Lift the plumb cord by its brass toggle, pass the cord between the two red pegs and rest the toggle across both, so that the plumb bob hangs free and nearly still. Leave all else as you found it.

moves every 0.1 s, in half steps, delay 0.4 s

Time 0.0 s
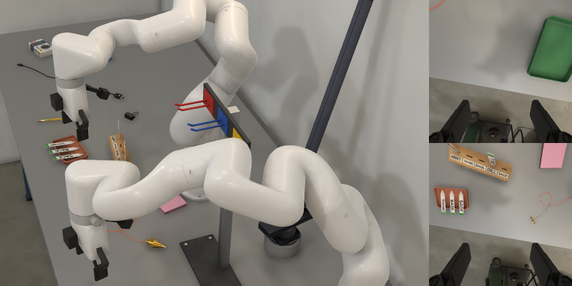C537 R411780641500600500555500416089e516698632 L436797531500600500555500416089e539714514

hold
R500500500500498500500
R499504495500492500500
R495512488499478502500
R494522478499462502500e493494524
R494530471497446501500e489490535
R493540461497432501500e481490540
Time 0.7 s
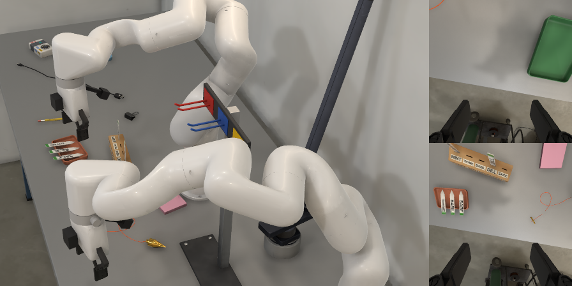C537 R411780641500600500556500417089e515698632 L436797531500600500555500416089e539714514

R494550452496420502500e477490540
R497560442498410503500e470490538
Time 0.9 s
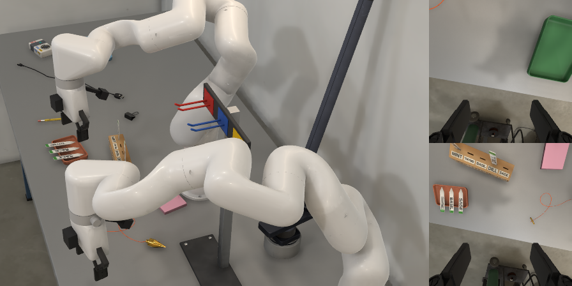C537 R410781639500600500562500422089e515698634 L436797531500600500555500416089e539714514

R503564437498404503500e465492535
R509572431501396503500e458492531
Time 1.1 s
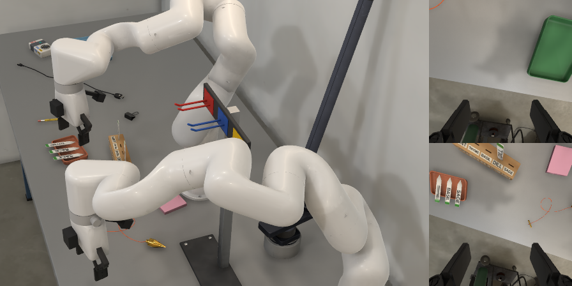C537 R410784636500600499576500435089e513697638 L436797531500600500555500416089e539714514

R514576429500394504500e453494524
R523578430501394503500e451496515
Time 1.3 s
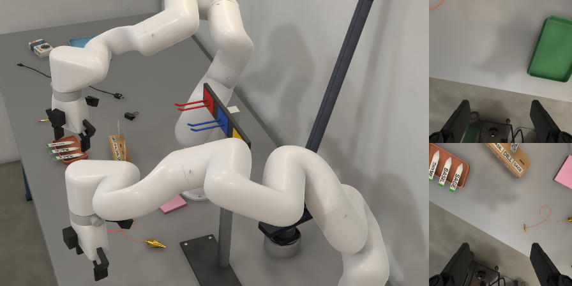C537 R409789631500600498591500458089e510696642 L436797531500600500555500416089e539714514

R529574436501398503500e454498507
R531570439502402501500e456500500
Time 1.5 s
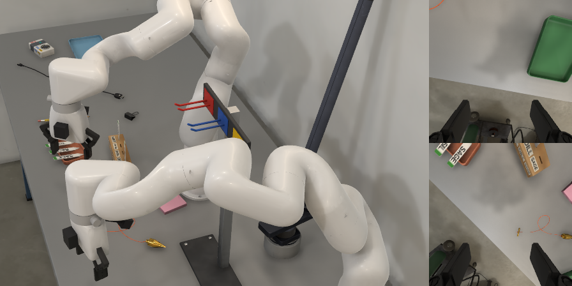C537 R409796625500600497599500490089e506695645 L436797531500600500555500416089e539714514

R534564446502412501500e460502493
R534556455502422501500
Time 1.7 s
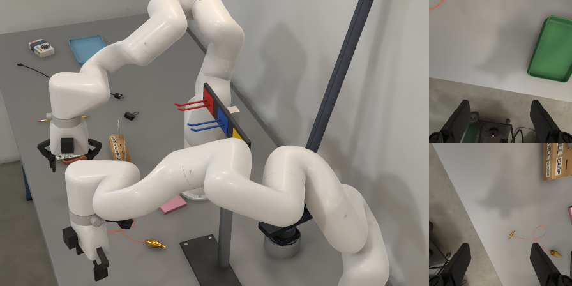C537 R411803618500600498597501526089e501695646 L436797531500600500555500416089e539714514

R529546466501436503500
R524534475501452503500
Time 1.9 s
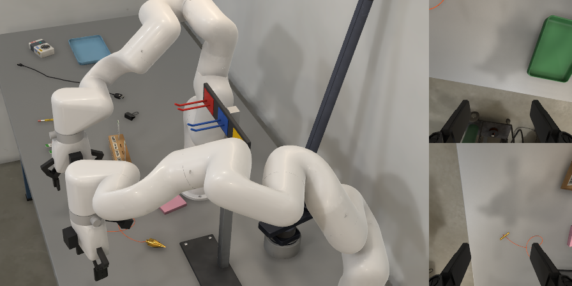C537 R414810612500600498583501556089e497695646 L436797531500600500555500416089e539714514

R516522484500468500500
R508510491500484500500
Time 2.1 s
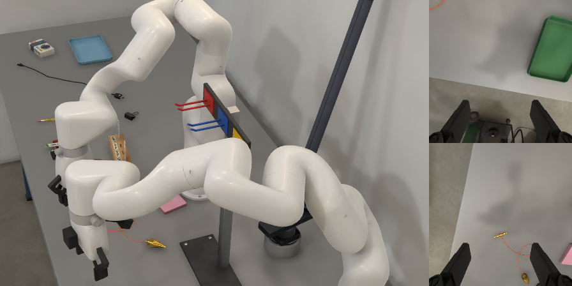C537 R417816607501600499563500578089e493695645 L436797531500600500555500416089e539714514

hold
hold
